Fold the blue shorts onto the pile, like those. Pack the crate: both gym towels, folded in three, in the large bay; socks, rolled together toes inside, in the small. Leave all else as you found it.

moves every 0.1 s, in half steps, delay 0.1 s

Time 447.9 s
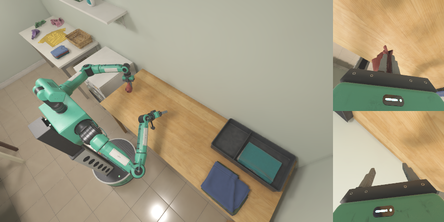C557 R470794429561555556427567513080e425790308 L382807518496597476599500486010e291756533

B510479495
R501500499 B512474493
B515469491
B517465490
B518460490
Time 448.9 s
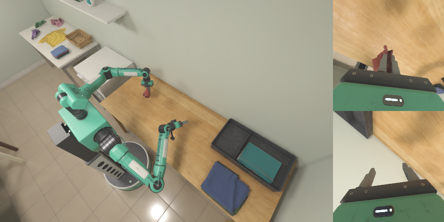C557 R515794402565555552428567519080e458790286 L434807497495597476598500479010e340756520

B528439483
B529439484
B529437483
B529435482
B530434482
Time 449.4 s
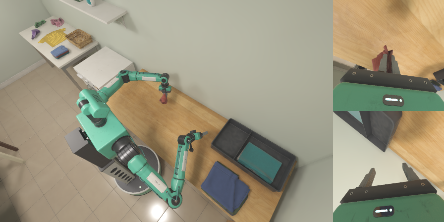C557 R551795376568555547430567523080e486790265 L477807477493597476596500472010e384756506

B530434483
B531433482
B530434482
B529436483
B529437483
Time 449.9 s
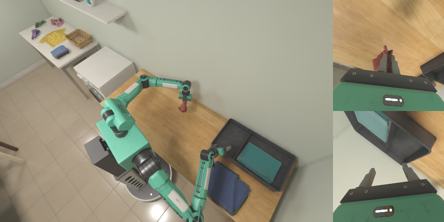C557 R588795346571555543431567528080e516790240 L521807451491597477594501466010e430756487

B529438483
B528440484
B526442485
B524446486
B524449486
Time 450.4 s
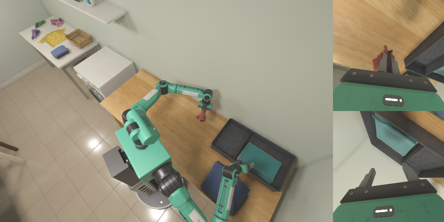C557 R619795317574555538433567532080e541790215 L559807426490597478592501460010e471756467

B522453487
B520457488
B518461490
B516466491
B514470492
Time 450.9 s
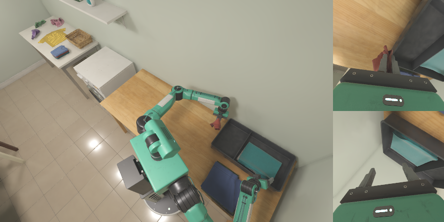C557 R641795294576555535435567535080e559790195 L585807406489597478590500456010e501756450

B511475493
B509480495
B507486496
B504491497
hold
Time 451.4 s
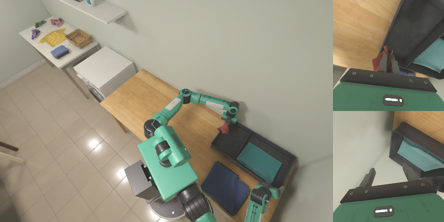C557 R651795283576555533435567537080e568790185 L598807396488597478589500454010e516756441

hold
hold
hold
hold
hold
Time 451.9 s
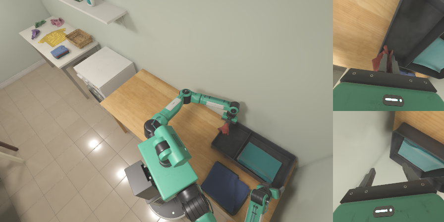C557 R651794283576555533436567537080e569790184 L598807396489597478589500454010e517756440

hold
hold
hold
L497498501500500500500
hold
hold
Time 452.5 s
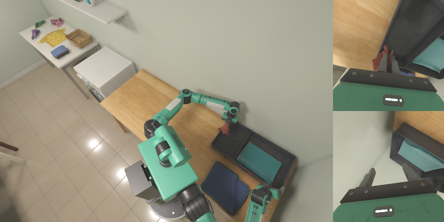C557 R651795283576555533436567537080e569790184 L598807396488597478589500454010e517756440

hold
L520504488499504490500
L542512478498508483500
L552514472497510480500
L552512472496510477500
L551512474497510477500
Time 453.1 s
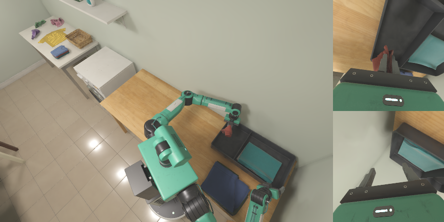C557 R651795283576555533436567537080e569790184 L606810392497597477586491450010e520758437

L549514474496510477500
L540520481497508480500
L529528484495506481500
L526532487494506483500
L525532489494504483500e500522491
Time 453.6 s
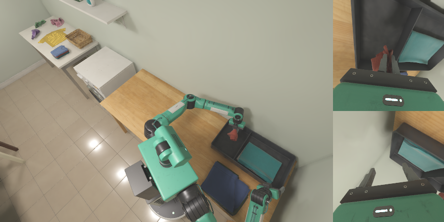C557 R651795283576555533436567537080e569790184 L619815386513596474579474444010e524763432

L526532487495504481500
L527532485493506480500
L527530485492506482500
L526532487494504483500
L519536490495504484500
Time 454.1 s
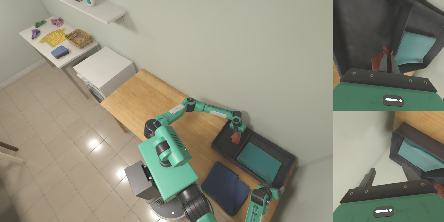C557 R651795283576555533436567537080e569790184 L627825382526591467571459443010e524770429

L512540495494504485500
L509542496495502488500
L509542496494502490500
L508544493494504490500
L507540495494502490500
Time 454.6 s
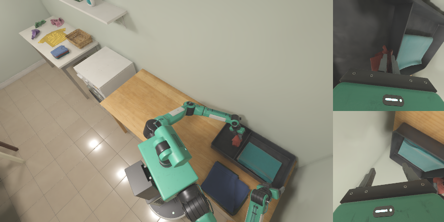C557 R651794283576555533436567537080e569790184 L631836380535586462564449443010e523779425

L504522497
L500506500
L497498501499502497500
hold
hold
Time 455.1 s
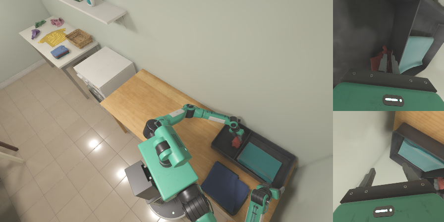C557 R651795283576555533436567537080e569790184 L633842379538583459561444443010e522784423

L497496501
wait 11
L497498501
L497506501e505498496
L498514499
L498516499
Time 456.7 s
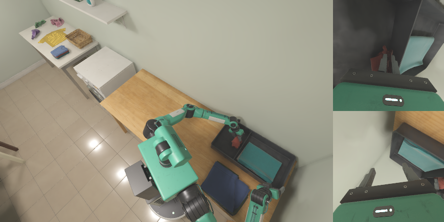C557 R651794283576555533436567537080e569790184 L633844379538583459561444443010e522783423

L497516501
L491512504
L485510510
L483510514
L484508512500500500500
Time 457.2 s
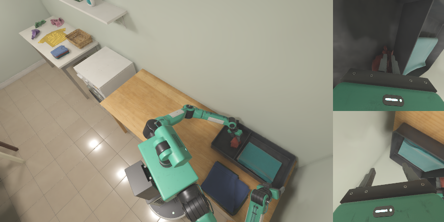C557 R651795283576555533436567537080e569790184 L631848380538583459561444443010e521785423

L485510510503500502500
L488512509504500505500
L489514508506500506500
L489514508506500506500
hold
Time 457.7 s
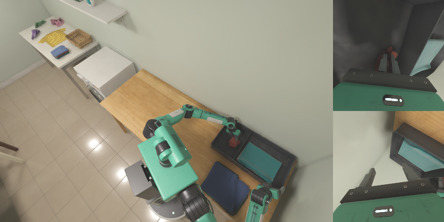C557 R651795283576555533436567537080e568790184 L628852383535586462563449442010e520786424

hold
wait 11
L497498501502502501510
L497496501503502502512
L497494501
L496492500502500501511
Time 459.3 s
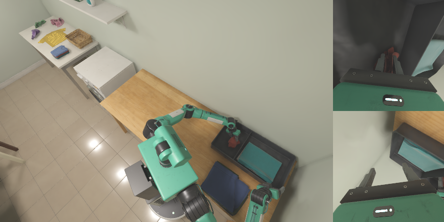C557 R651795283576555533436567537080e569790184 L628852383533587464563451440022e520785424

L495492502
L497492501502500501510
L497492501
L497492501501500503511
hold
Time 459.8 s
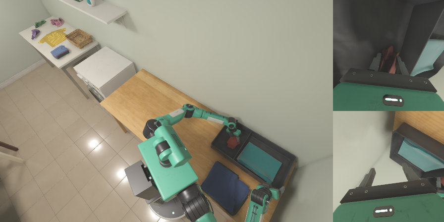C557 R651794283576555533436567537080e568790184 L628850383532588465564452440043e521784424

L497492501502500501511
L497492501502500501500
L497492501502500501500
hold
hold
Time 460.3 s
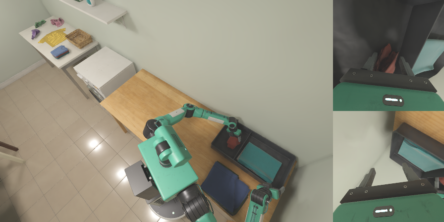C557 R651795283576555533436567537080e568790184 L628849383531589466565454439065e521783424

hold
hold
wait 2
L495496509504500505511
L496496516507500508521
L497496517507500508500
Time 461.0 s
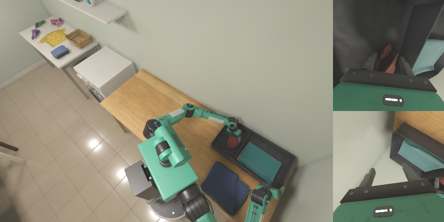C557 R651795283576555533436567537080e568790184 L627849384530589466565455439065e522782424

L497498514508500507500
L502496517507500504500
L509496521506500501503
L512496523504498500500
L512496523504498500500
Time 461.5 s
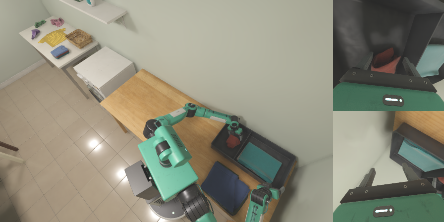C557 R651795283576555533436567537080e568790184 L629848389525593473568463436089e525779423

L512496523
L512494520504498500500
L504476518507498499500e511476504
L497456514511498501500
L492448514511498501500
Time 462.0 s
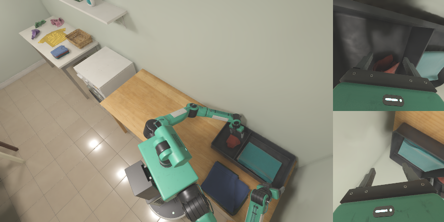C557 R651795283576555533436567537080e569790184 L632846395525594478569467435089e528776422

L490446510510498503500
L483444511509498505500
L475440504508498507500
L470438504508498507500
L470438504505496507500
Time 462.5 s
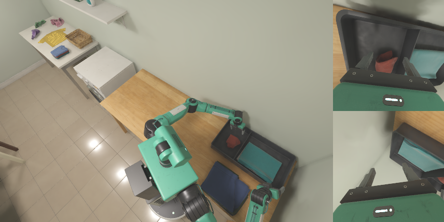C557 R651795283576555533436567537080e569790184 L629832397522597487571475434089e527767427

L470436504505496507500e497462517
L470444504505498507500e497466514
L481464501e499480506
L493488501
hold
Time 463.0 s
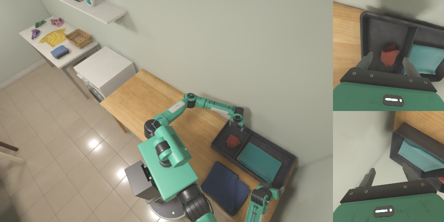C557 R651794283576555533436567537080e569790184 L622817398517598492574482435089e525759432

hold
R497498501500500500506 L473484487504500500504
R497498501500500500513 L447472475506500501508
R496496500 L439466470506500501500
R496496500500500500507 L439468470508500502503
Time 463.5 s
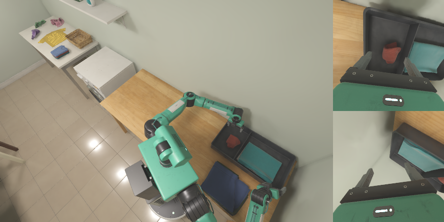C557 R651795283576555533435567537093e569790184 L617814395516599495574484435097e522758435

L440468469508500502500
L441470470508500502500e487478516
L437480461506504501500e488480514
R497496501500500500504 L433488451507506499504e491494509
L431494448508508498500e496500503
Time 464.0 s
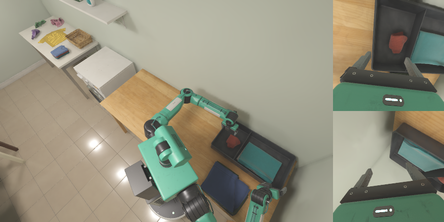C557 R651795283576556533435567537100e569790184 L601807386516599502573490433100e517753440

L432496449508508498500e500498500
L434494450507508499500e504496497
R497498501499500497504 L434494450507510499504
L432494449508510498500
R496498500500500500500 L432494449508508498500
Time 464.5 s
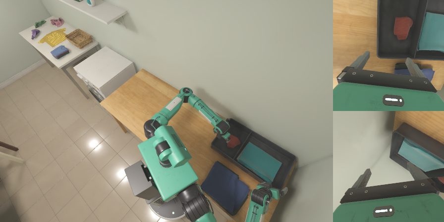C557 R651794283577555533436567537108e569790184 L583806372518598508568494427108e517752441

L432494446508508498500
L439494453507508499500e521498482
L461496471504504500500e515494490
hold
hold
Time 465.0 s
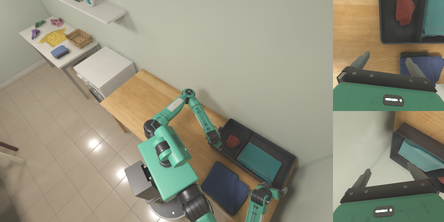C557 R651795282577555533436567537108e569790184 L568804359521597514563497422108e521752437

hold
hold
hold
hold
hold
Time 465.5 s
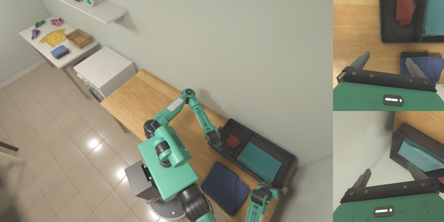C557 R651795282577555533436567537108e569790184 L568805359521597514563498422108e521751437

hold
hold
hold
hold
hold
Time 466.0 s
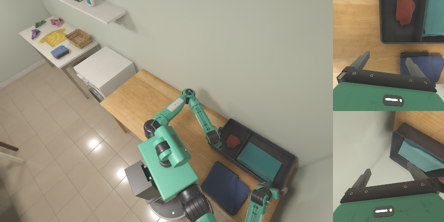C557 R651795282577555533436567537108e569790184 L568805359521597514563498422108e521752437

hold
hold
hold
hold
hold
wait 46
done
